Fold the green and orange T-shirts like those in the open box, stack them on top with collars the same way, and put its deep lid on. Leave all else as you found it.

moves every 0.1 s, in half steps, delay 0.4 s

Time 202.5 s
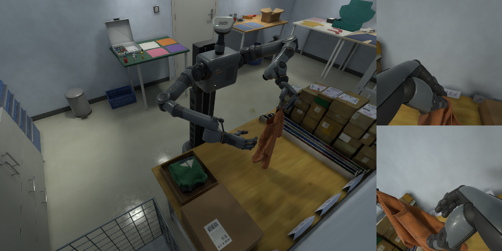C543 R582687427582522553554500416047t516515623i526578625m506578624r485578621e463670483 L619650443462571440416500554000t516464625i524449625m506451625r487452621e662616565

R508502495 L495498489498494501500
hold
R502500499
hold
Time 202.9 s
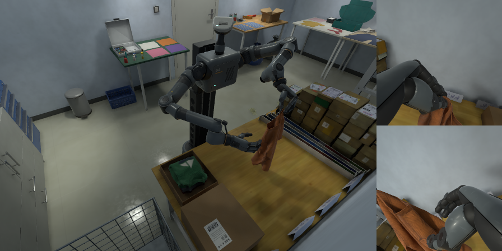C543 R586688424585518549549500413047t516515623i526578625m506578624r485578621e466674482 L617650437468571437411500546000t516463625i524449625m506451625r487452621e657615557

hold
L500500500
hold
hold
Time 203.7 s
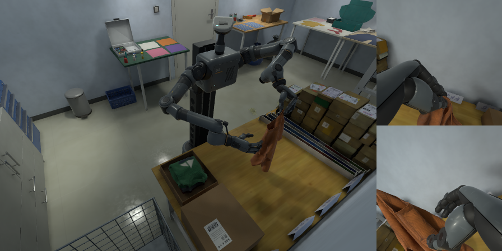C543 R587689423586518548548500412047t516515623i526578625m506578624r485578621e467674481 L616650436469570436410500544000t516463625i524449625m506451625r487452621e656615556

hold
hold
hold
hold
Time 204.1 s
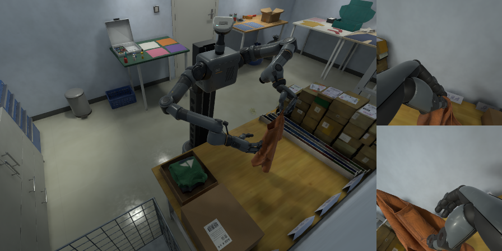C543 R587689423586518548548500412047t516515623i526578625m506578624r485578621e467674481 L616650436469570436410500544000t516463625i524449625m506451625r487452621e656615556

hold
hold
hold
hold
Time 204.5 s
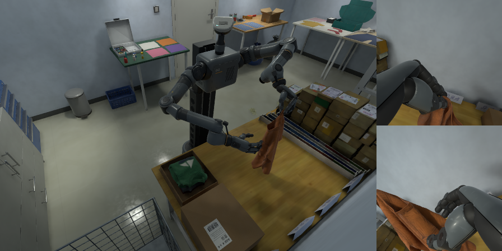C543 R587689423586518548548500412047t516515623i526578625m506578624r485578621e467674481 L616650436469570436410500544000t516463625i524449625m506451625r487452621e656615556

hold
R507500507500504500500t500499500i500502500m500502500r500502500
R516502514501506497500
R524504520501508497500
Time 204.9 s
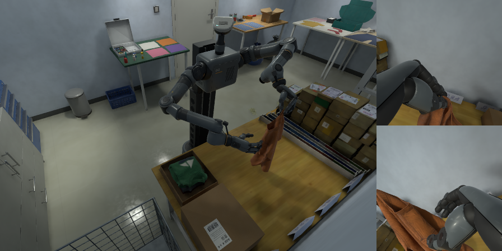C543 R587689423586518548548500412047t516515623i526578625m506578624r485578621e467674481 L616650436469570436410500544000t516463625i524449625m506451625r487452621e656615556

R531504523502510499500
R535504525500512500500
R535506525502512499500
R535506523502508499500
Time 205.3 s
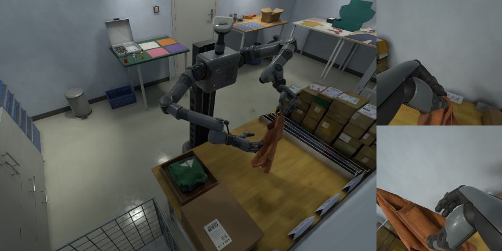C543 R590689425588517545546500411049t516514623i527580625m506580624r484580621e467674481 L616650436469570436410500544000t516463625i524449625m506451625r487452621e656615556

R535506518500504500500
R533506515
R528506511
R521504508
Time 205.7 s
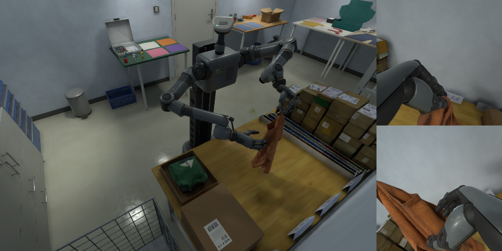C543 R597690430591516538538500408049t516514623i527580625m506580624r484580621e467667479 L616650436469570436410500544000t516463625i524449625m506451625r487452621e656615556

R515502505
R508500502
hold
hold
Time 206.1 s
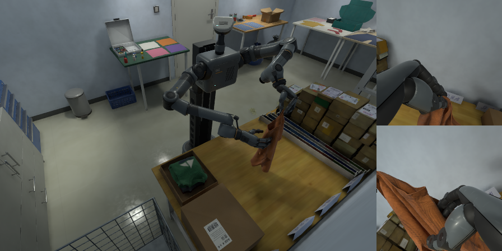C543 R604691433592516537537500407049t516514623i527580625m506580624r484580621e472661474 L617650436469570436410500544000t516463625i524449625m506451625r487452621e656615556

hold
hold
hold
hold
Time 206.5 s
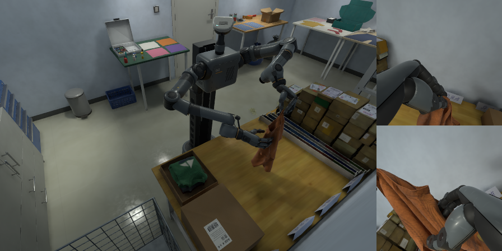C543 R606692434592516537537500407049t516514623i527580625m506580624r484580621e474660473 L616650436469570436410500544000t516463625i524449625m506451625r487452621e656615556

hold
hold
hold
hold
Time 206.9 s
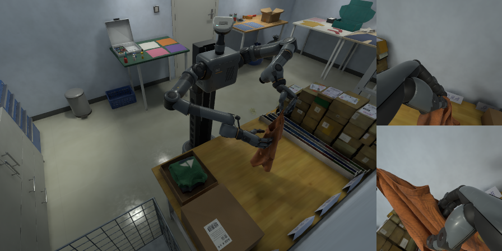C543 R605692434592516537537500407049t516514623i527580625m506580624r484580621e474660473 L616650436469570436410500544000t516463625i524449625m506451625r487452621e656615556

hold
hold
hold
hold
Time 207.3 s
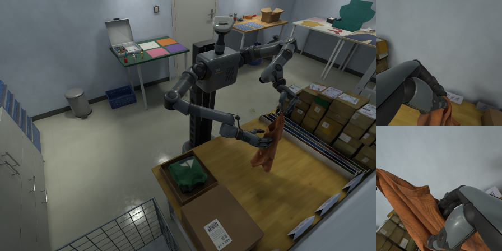C543 R605692434592516537537500407049t516514623i527580625m506580624r484580621e474660473 L616650436469570436410500544000t516463625i524449625m506451625r487452621e656615556

R501500502t500505500i500495500m500495500r500495500
hold
Rt500505500i500495500m500495500r500495500
Rt500504500i500495500m500496500r500494500
Rt500504500i500495500m500496500r501494500
Rt500504500i500495500m500496500r501494500
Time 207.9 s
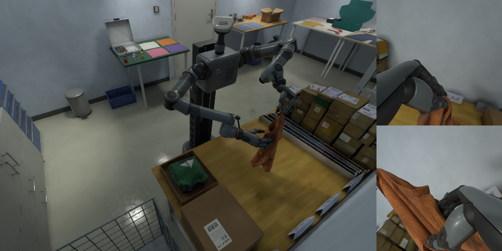C543 R606692434592516537537500407044t516516624i526577625m506577624r485578621e474660473 L616650436469570436410500544000t516463625i524449625m506451625r487452621e656615556

Rt500504500i500495500m500496500r501494500
Rt500504500i500495500m500496500r501494500
Rt500504500i500495500m500496500r501494500
Rt500504500i500495500m500496500r501494500
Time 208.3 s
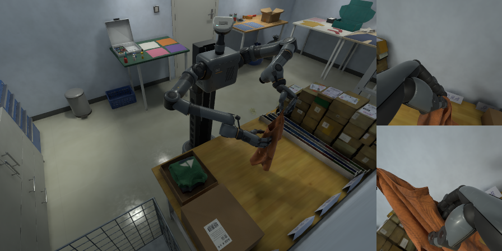C543 R606692434592516537537500407034t516521624i526571625m506572624r485570621e474660473 L616650436469570436410500544000t516463625i524449625m506451625r487452621e656615556

Rt500504500i500495500m500496500r501494500
Rt500505500i500495500m500496500r501494499
Rt500505500i499495500m500496500r501494499
Rt500505500i499495500m500496500r501494500
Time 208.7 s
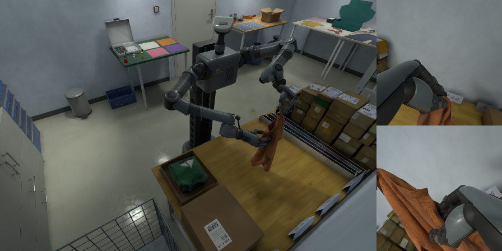C543 R606692434592516537537500407023t517526624i525565625m506567624r486563621e474660473 L616650436469570436410500544000t516463625i524449625m506451625r487452621e656615556

Rt500505500i499494500m500496500
Rt500505500i499494500m500495500r500495500
Rt500505500i499494500m500495500r500495500
Rt500505500i499493499m500495500
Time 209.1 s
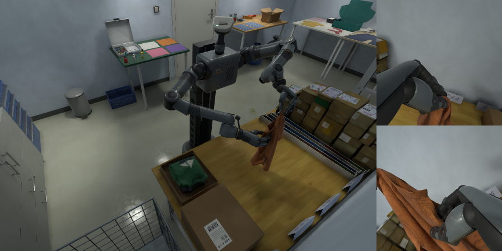C543 R606692434592516537537500407012t517532624i525559625m506562624r487555621e474660473 L616650436469570436410500544000t516463625i524449625m506451625r487452621e656615556

Rt500506500m500495500
Rt500507499m500495500
Rt501503499i500497499m500495500
Rm500494500
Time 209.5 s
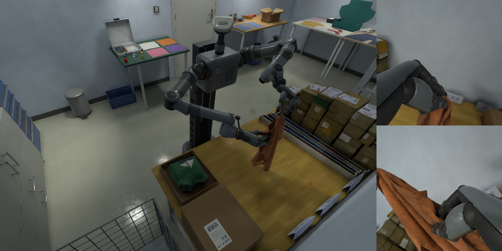C543 R606692434592516537537500407001t516537624i524553626m506556624r487549621e474660473 L616650436469570436410500544000t516463625i524449625m506451625r487452621e656615556

Rt502515496i499492497m500497498
Rt503527490i499486494m500495496
Rt505536484i498481491m500493494
hold
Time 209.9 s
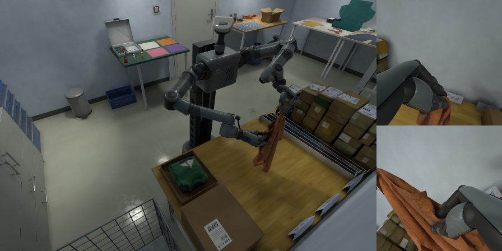C543 R606692434592516537537500407000t516536625i524552625m506551625r487548621e474660473 L616650436469570436410500544000t516463625i524449625m506451625r487452621e656615556

Rt505534485
hold
hold
R502500499
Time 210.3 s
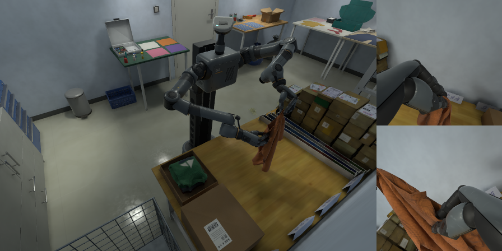C543 R606692434592516537537500407000t516538624i524551625m506552625r487548621e474660473 L616650436469570436410500544000t516463625i524449625m506451625r487452621e656615556

hold
hold
hold
hold
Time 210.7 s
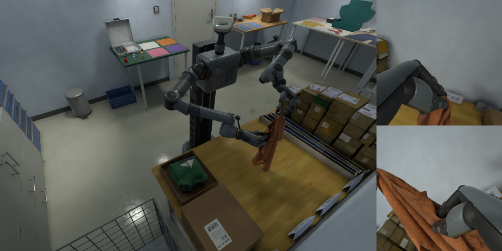C543 R606692434592516537537500407000t515539624i524552625m506553625r487548621e474660473 L616650436469570436410500544000t516463625i524449625m506451625r487452621e656615556

hold
R502500499
hold
hold
